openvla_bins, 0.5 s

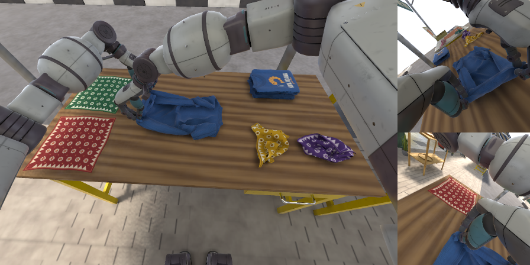R -267 -72 665, 1 57 82, -100 -3 4, 0, tips 22 50 152, 30 69 154, 6 68 153. L -258 -224 768, 0 56 83, -100 -4 3, 0, tips 23 -51 151, 30 -71 154, 5 -69 153. Base. Head 0 56. Camera 1405, 0 -56 -83

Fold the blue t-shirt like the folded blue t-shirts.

90 146 156 128 128 128 0 128 128 128 128 128 128 128 128 128 91 145 157 128 128 128 0 128 128 128 128 128 128 128 128 128 128 128 128 128 128
